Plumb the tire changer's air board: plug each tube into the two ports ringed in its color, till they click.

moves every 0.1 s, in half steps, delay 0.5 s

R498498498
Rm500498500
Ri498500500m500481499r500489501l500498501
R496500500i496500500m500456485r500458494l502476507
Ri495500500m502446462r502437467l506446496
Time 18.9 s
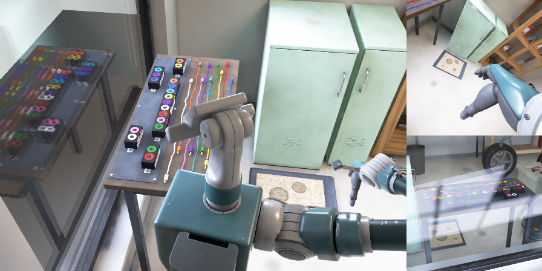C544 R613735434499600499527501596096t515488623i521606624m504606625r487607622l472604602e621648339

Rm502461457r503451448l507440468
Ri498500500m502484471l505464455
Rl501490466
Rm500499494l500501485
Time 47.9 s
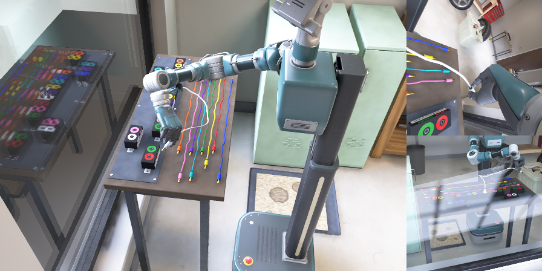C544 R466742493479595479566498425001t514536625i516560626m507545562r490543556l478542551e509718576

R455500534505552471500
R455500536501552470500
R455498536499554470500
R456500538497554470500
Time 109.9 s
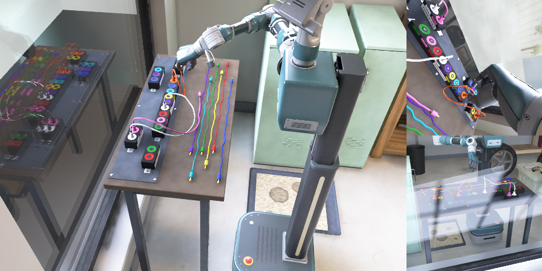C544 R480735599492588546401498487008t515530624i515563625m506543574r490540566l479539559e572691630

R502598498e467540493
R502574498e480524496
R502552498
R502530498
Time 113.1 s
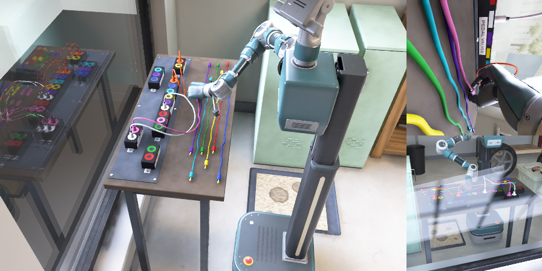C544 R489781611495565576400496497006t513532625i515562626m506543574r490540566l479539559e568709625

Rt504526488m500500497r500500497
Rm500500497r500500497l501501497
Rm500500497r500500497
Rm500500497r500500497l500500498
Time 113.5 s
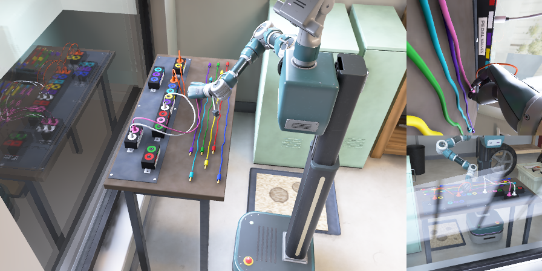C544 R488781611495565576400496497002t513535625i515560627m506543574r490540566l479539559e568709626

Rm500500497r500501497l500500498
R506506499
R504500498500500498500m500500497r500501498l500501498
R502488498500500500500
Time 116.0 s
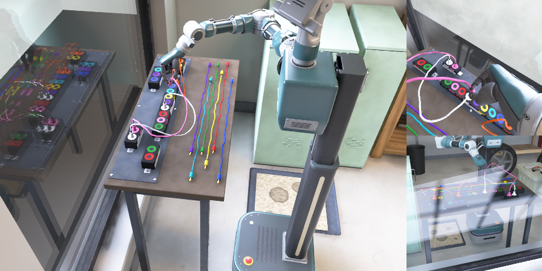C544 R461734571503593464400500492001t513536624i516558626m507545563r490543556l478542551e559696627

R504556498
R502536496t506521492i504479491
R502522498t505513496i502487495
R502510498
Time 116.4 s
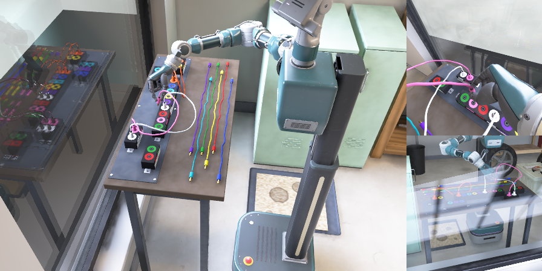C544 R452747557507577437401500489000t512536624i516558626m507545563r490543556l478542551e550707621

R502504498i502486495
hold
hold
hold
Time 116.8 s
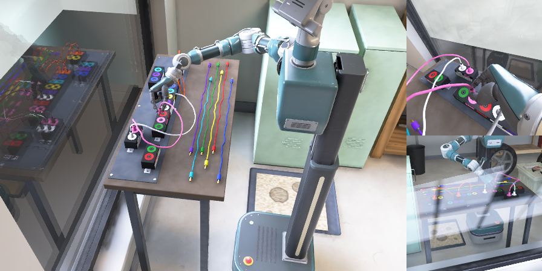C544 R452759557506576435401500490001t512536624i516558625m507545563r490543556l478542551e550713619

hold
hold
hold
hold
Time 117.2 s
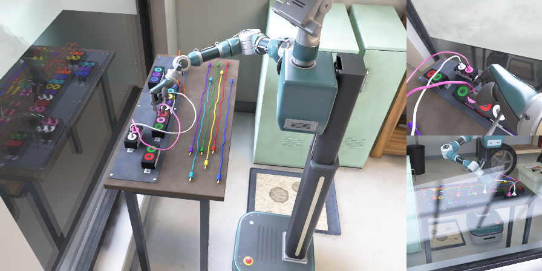C544 R452761557506576435401500490001t514535625i516559626m507545563r490543556l478542551e550713619

hold
hold
hold
hold
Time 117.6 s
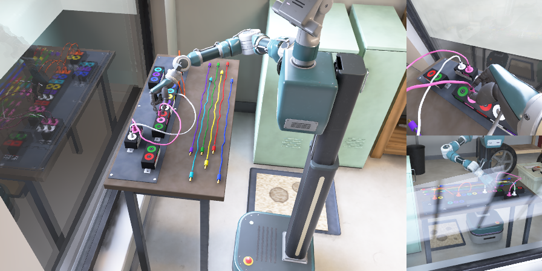C544 R452761557506576435401500490001t514535625i516559626m507545563r490543556l478542551e550713619

hold
hold
hold
hold
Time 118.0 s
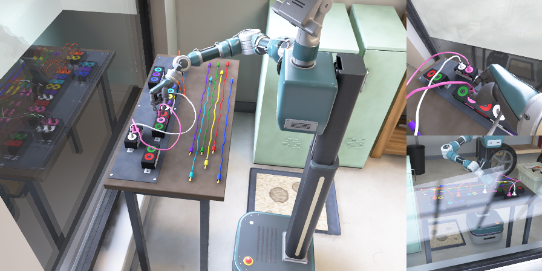C544 R452761557506576435401500490001t514535625i516559626m507545563r490543556l478542551e550713619

R504502498498500496500
R504506500495500490500
R504510500493500487500
R504510500493500489500
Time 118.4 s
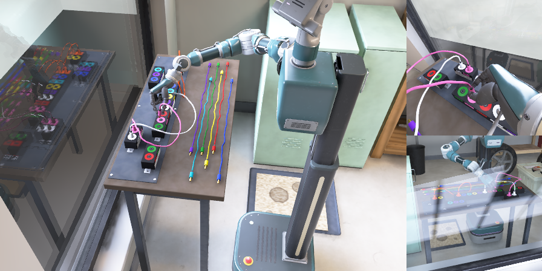C544 R452761557506576435401500490001t514535625i516559626m507545563r490543556l478542551e550713619

R504508498
R502504498500500498500
R500504498
hold
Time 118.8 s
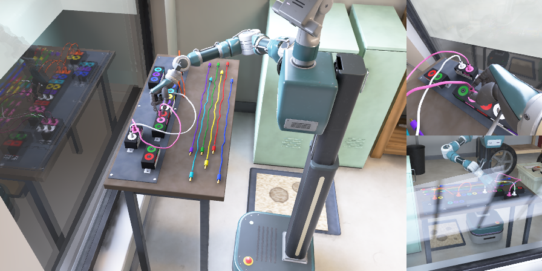C544 R452761557509575434401502490001t514535625i516559626m507545563r490543556l478542551e549714619

R500504496
hold
R502504496
hold
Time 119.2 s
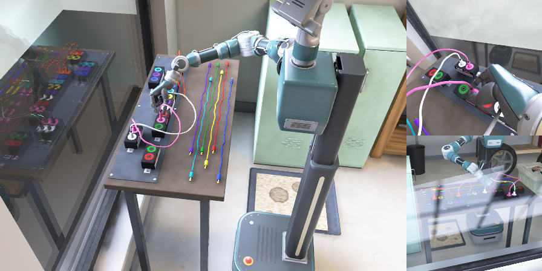C544 R453763558513572432401507489001t514535625i516559626m507545563r490543556l478542551e549715618

R502504498
R502502498
R502504498t501514495
R502504498
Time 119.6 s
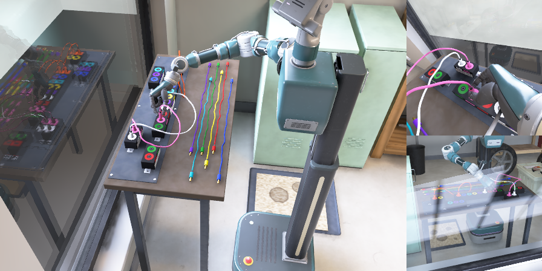C544 R452764557513572432401507489001t514535625i516559626m507545563r490543556l478542551e548715617

R502504498t501515495i502484495
R502506498t502518494i503482493
R504508498t502521492i504479491
R504510496t502524491i504477490
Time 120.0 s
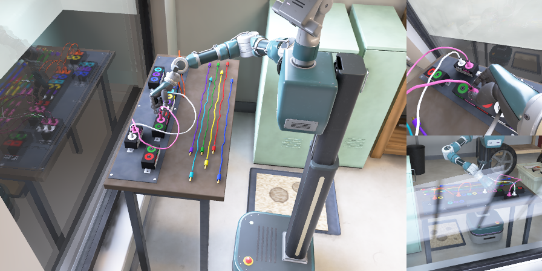C544 R452765557513572432401507490001t515535625i516559626m507545563r490543556l478542551e548716617

R502510496t502526489i501475488
Rt504529487i499473486
Rt506529488i505473487
hold
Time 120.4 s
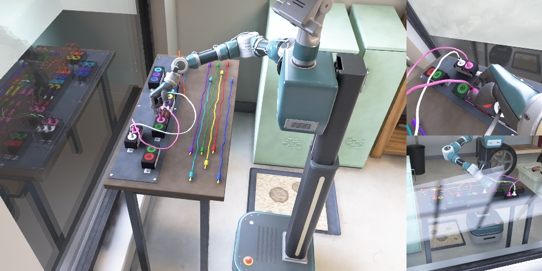C544 R452765558512572432401507490001t515535624i516559626m507545563r490543556l478542551e548716617

hold
hold
hold
hold
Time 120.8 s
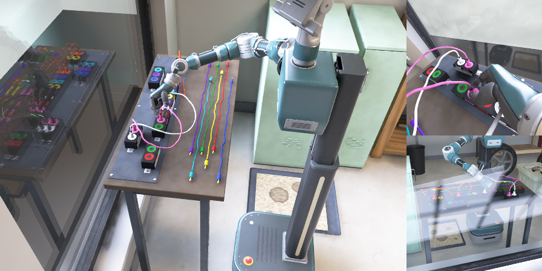C544 R452766557513572432401507489001t513536624i516558625m507545563r490543556l478542551e548717617

hold
hold
R504506500e498496500
R504508500t507538480i507465480
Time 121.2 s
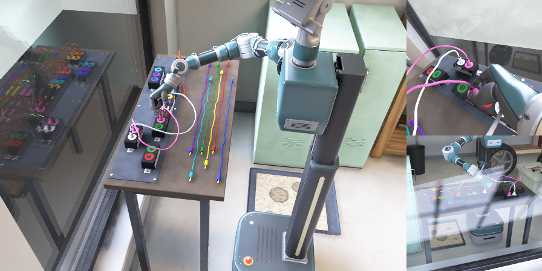C544 R452766557513572432401507489001t513536624i516558625m507545563r490543556l478542551e548717617

R504512500t508540478i508463478
R504514498i508463477
R504518498t507540478
R506522497
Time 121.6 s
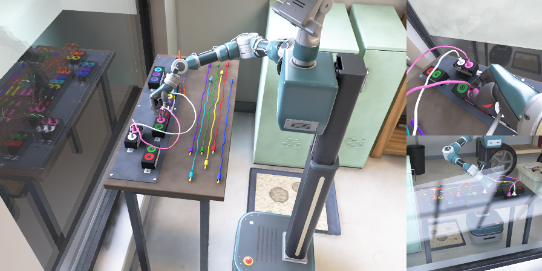C544 R452766557513572432401507489001t513536624i516558625m507545563r490543556l478542551e548717617

R506524497
R506526497
R506520497
hold
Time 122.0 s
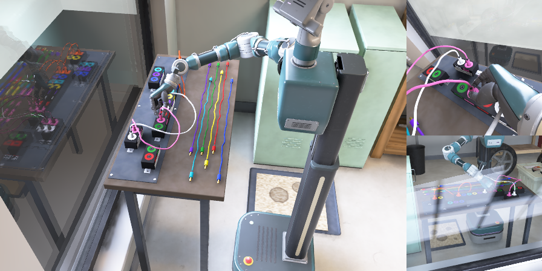C544 R452767557512572431401507490000t514536624i517558625m507545563r490543556l478542551e548716617

hold
R504510496t503522491i503479491
R504502496t500501500i500499500
R504498496t500499500i499501500
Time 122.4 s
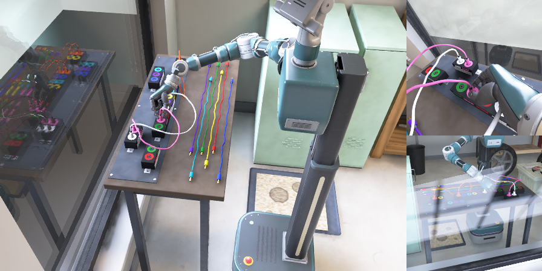C544 R452768558512572431401506490000t515536624i517557625m507545563r490543556l478542551e548717616

R504498496t500499500i499502500
R504496496t500499499i499502499
R504492498t500498499i499502499
R502484502t501496500i499504500m500499504r500500503l500499503
R501474508r500499504
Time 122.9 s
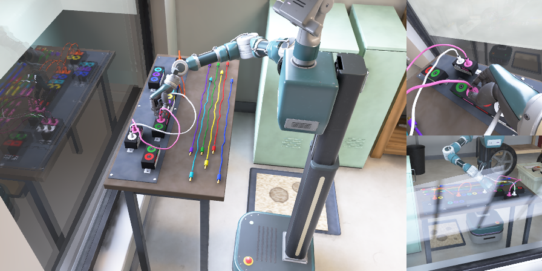C544 R452768558512572432401507490003t515534625i518558626m507545563r490543556l478542551e548717616

R498460516t500499500m500499508r500498507l501498506
R496448522502498500500i500499500m500500505l500499503
R495436515506488501500m500501504r500501503
R498426504514474503500i499499500m500500502r500500502l500500502
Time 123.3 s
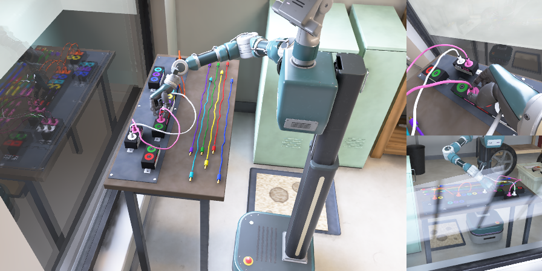C544 R452767557513572432401508489006t514532624i516562625m507545563r490543556l478542551e548716617

R497418492523456508500m500500502r500500502
R499418488531442511500m500500502r500499502e442458484
R506422479534436517500l501500501e440454482
R515430472532434519500m499500502l501500501
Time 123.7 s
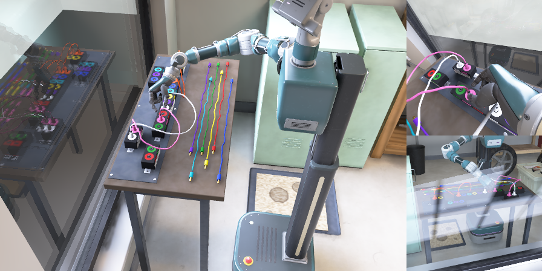C544 R452759561513573433401508489009t515530624i516564625m507544571r490541563l478540556e548713618

R530450461530434523500r500500501
R539470450527434528500l500499501
R543486446523434530500
R545494443519432532500
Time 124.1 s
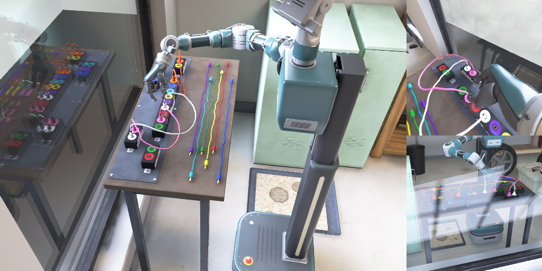C544 R451744561527584453409506459008t515530624i515563626m507544573r490541565l478540558e541707617

R545498445515434533500
R545500447511434535500
R545500449505434536500e502504500
R548500451501432536500
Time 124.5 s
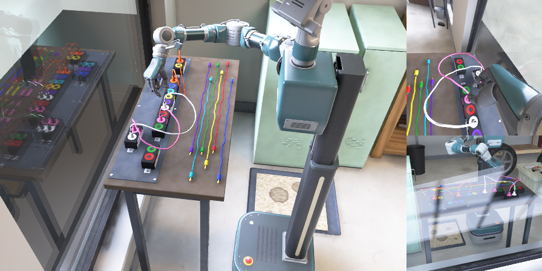C544 R457735555526595484436504423008t515530624i515563626m506544574r490540566l479539559e533701614

R546500453498432536500
R546500453494432537500
R544500456489434535500
R544502456485434534500
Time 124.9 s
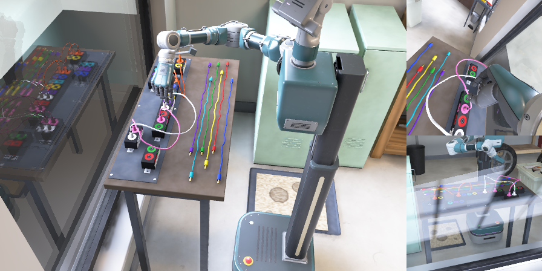C544 R465735545504600501478502403008t515530624i515563626m506544574r490540566l478539560e532701612

R544502456481432532500
R544506456479432530500
R538520460476432526500e505534491
R533538467472432525500e503540486
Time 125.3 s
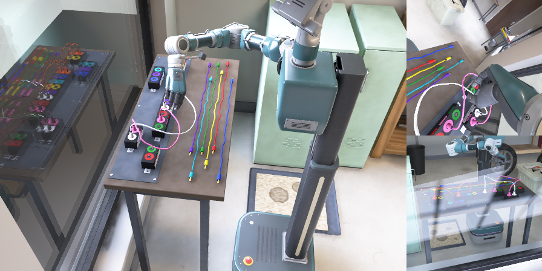C544 R473735536479598495525500403008t515530624i515563626m506544574r490540566l478539560e533704613

R524556476470430521500e500548478
R515570485468432517500e495554468
R505584493467436513500e486552459
R500592498471444509500
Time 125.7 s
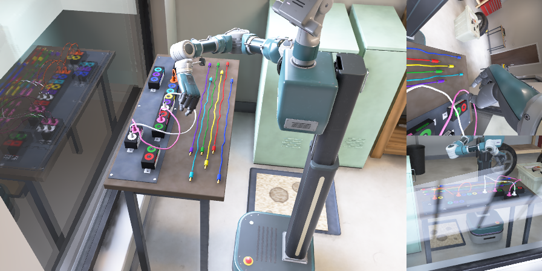C544 R481735526466589468566499425008t515530624i515563626m506544574r490540566l478539560e535709612

R500594498482464506500
R502590496
R502574498
R502556500
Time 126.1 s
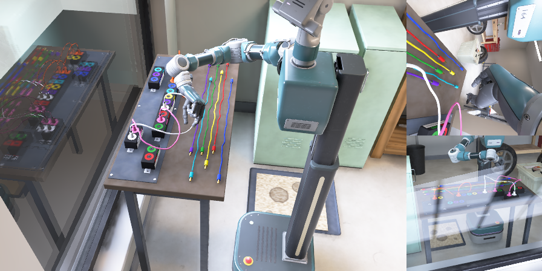C544 R486747521478574436593497464008t515530624i515563626m506544574r490540566l478539560e534719608

R502532498
hold
hold
hold
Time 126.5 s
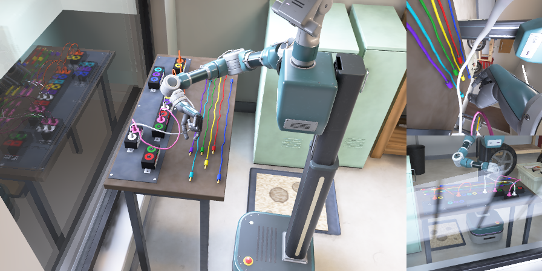C544 R486765520491565425599497485008t515530624i515563626m506544574r490540566l478539560e533728600

hold
hold
R498516504
R495532511
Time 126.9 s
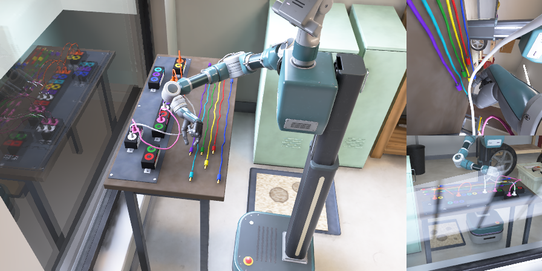C544 R486771520490565425599498485008t515530624i515563626m506544574r490540566l478539560e534731599

R497540508500500498500
R498532502
R500520498e493500495
R498510498
R498508498
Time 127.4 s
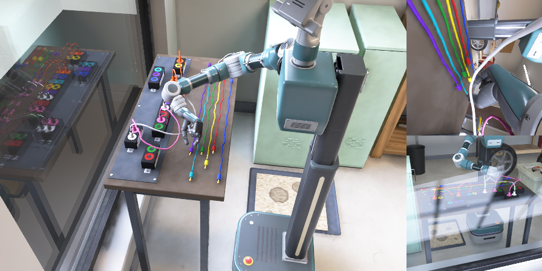C544 R486772521490565425599498485008t515530624i515563626m506544574r490540566l478539560e534731599

R500512498
R502514498
R502510498
R502506498
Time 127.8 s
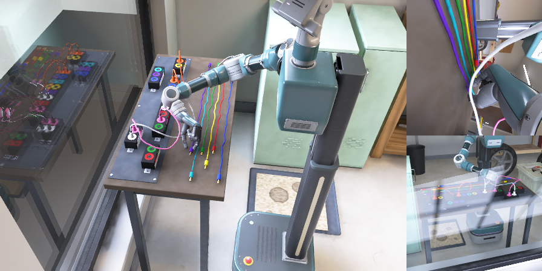C544 R485778522491565425599497485008t515530624i515563626m506544574r490540566l478539560e534733597

R502506498502500500500
Rt502500501
hold
hold
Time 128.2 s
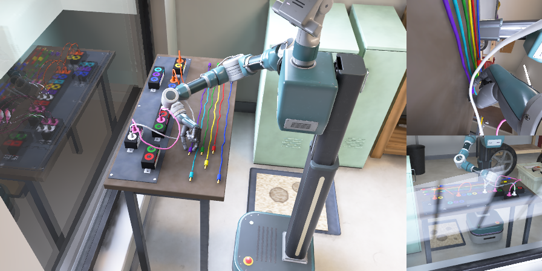C544 R485781522491565425599497485008t514530624i515564626m506544575r490540566l478539560e533733596

hold
Rt502503500i500496500
Rt502506500i501494500
Ri501493500
Rt501506499i501492499
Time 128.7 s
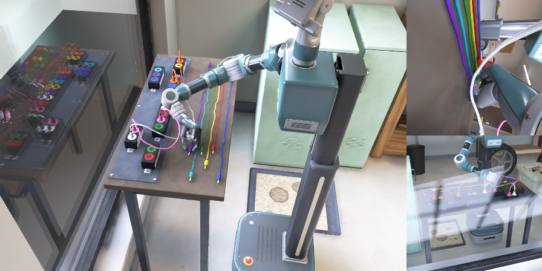C544 R485781522491565425599497485008t513531625i515564626m506544575r490540566l478539560e533733596

Rt501504500i501491499
Rt502511497i502486496m500500499r500500499l500501499
Rt503521492i504476490m501500497r500500497l501501498
Rt504530487i506467485l501501497
Rm500500497r500500497
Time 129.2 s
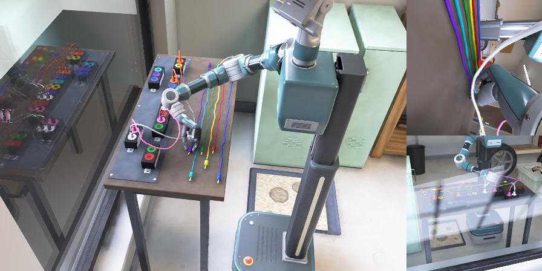C544 R485781522491565425599497485003t514535625i515562627m506544575r490540566l478539560e533733596

Rm500500497r500500497l500500498
Rm500500497r500500497l500500498
R500508498m500500497r500500497l500500498
hold
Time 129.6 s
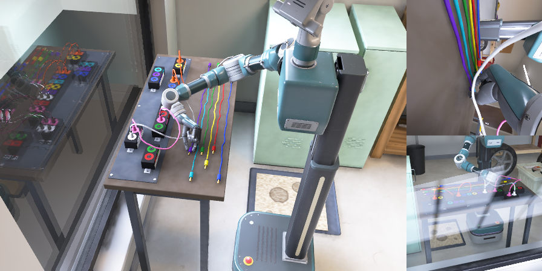C544 R485781522491565425599497485000t514537624i515561627m506544573r490541565l479539558e533733596

R500506498m500500497r500501497l500501498
R500500498502500500500
R502488498m500500497r500501498l500501498
R502460498502502500500
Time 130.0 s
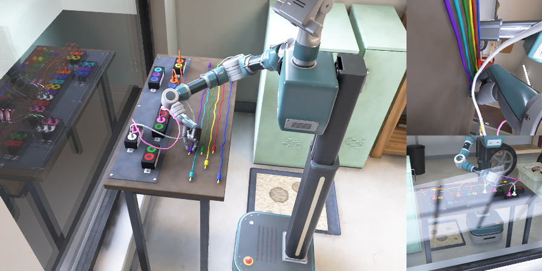C544 R485781522491565425599496485000t514538624i515561627m506544569r490540561l479540555e533733596

R504430498506510499500t504525489i505471487m500500497r499501498l500501498
R506406497516524498500t503517494i503479492m500501498
R505396493525540494500t503514496i503482494r500501499e513452549
R503394494529548491500r500501499e506444546
R503402494529550487500e501446536
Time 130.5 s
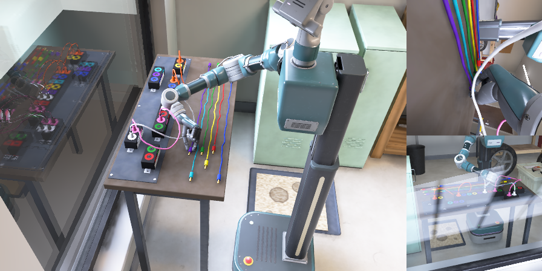C544 R485780522492566425599496486000t514538624i516560627m507544565r490541558l478541552e533733596

R502408496529550485500e495448527
R500412500528550481500i501483494e488448519
R495418509526550479500e485446515
R488426519524550478500
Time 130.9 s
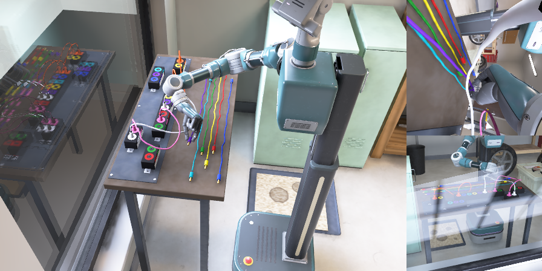C544 R485764522482573434595497470001t514537625i517560627m507545563r490542556l478542551e535726603

R479448536522550474500
R473470551519550472500
R470490559515550472500
R468496563515550470500
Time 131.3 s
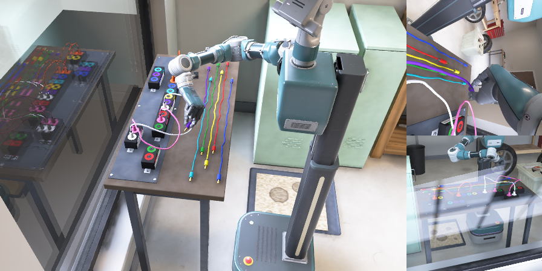C544 R485745523471587460579498439001t514536625i517559627m507545563r490543555l478542550e534715609

R468498563513550469500
R468498563511550469500
R468500563507550469500t502516494
R466498566505550469500e505482508
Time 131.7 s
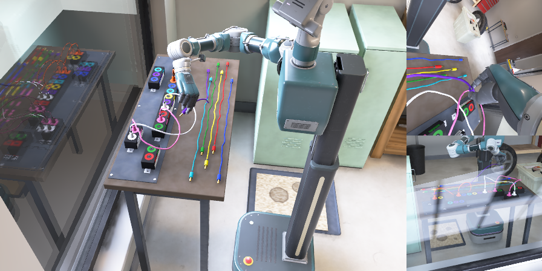C544 R481734531478596483553498415001t514536625i516559627m507545563r490543555l478542550e532706612

R466500568501548468500
R466500568499548468500
R467500570495548468500
R467498572493548469500
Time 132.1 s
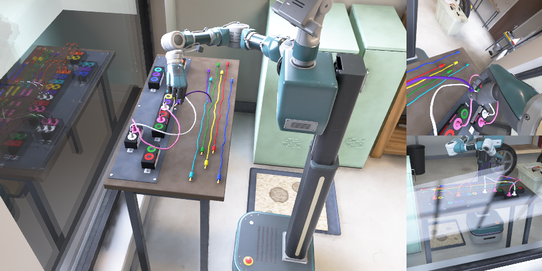C544 R475734545496600497520498402001t514536625i516559627m507545563r490543555l478542550e533703613

R465500574489550469500
R465502576487550471500
R466506580485548473500
R468514580481548474500t502517494i503481493
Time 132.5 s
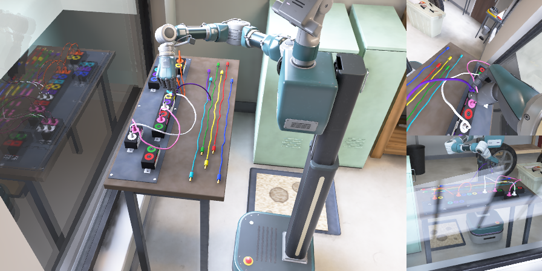C544 R468734559518598496485499401001t513536625i516559627m507545563r490543555l478542550e534700615

R473542569479548474500t502516495i503483494e491514489
R481572550480546478500t502518494i503480493e497528490
R491590527485534485500t503521493i503478491e501536490
R499590510491520493500t504518494i502481493
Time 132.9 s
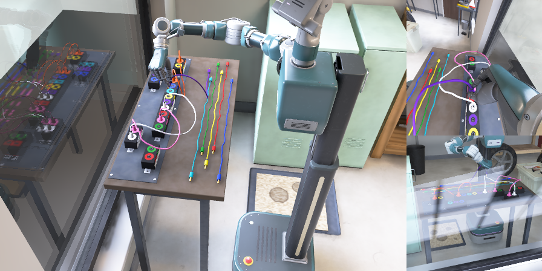C544 R461734574535591479451499413001t513536625i516559627m507545563r490543555l478542550e534700614

R502574500498508496500t504515495i501484494
R504556496500504500500t505515495
R502534496t506517494i502483493
R504518498t506516495i502484494
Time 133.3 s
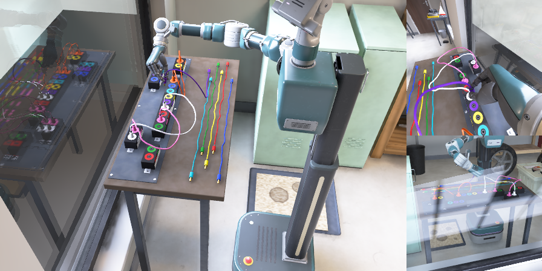C544 R455742587540579454425500434001t512536625i517559627m507545563r490543555l478542550e533703613

R502508498
R504506498
hold
R504500498
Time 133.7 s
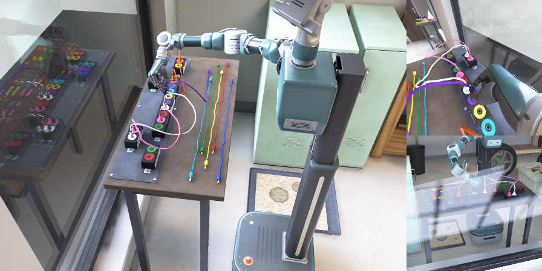C544 R455757589538576447419500441001t511535625i516558626m507545563r490543555l478542550e532709611

hold
hold
hold
hold
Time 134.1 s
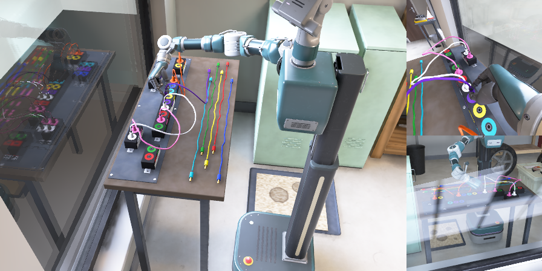C544 R455760589538576447419499441001t512535625i516558626m507545563r490543555l478542550e532711610

R504498496
hold
Rt502517495
hold
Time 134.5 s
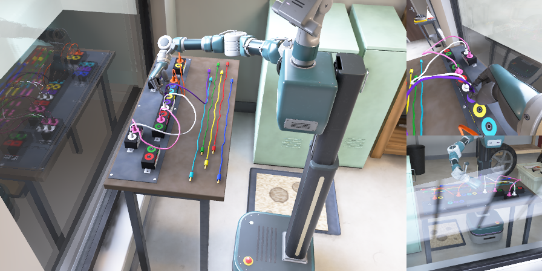C544 R455761589538576447419500441002t513535625i516558626m507545563r490543555l478542550e532711610

hold
hold
hold
R504500498500500496500
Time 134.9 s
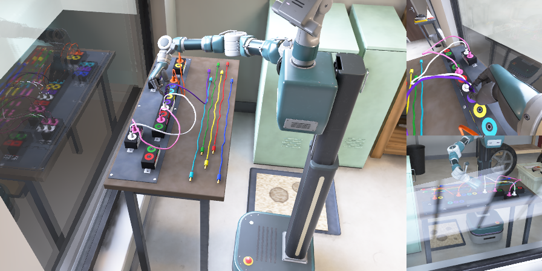C544 R455761589538576447419500441002t513535625i516558626m507545563r490543555l478542550e532711610

R504504500499500490500
R504508500499500488500
R504508498499500490500
R504506496
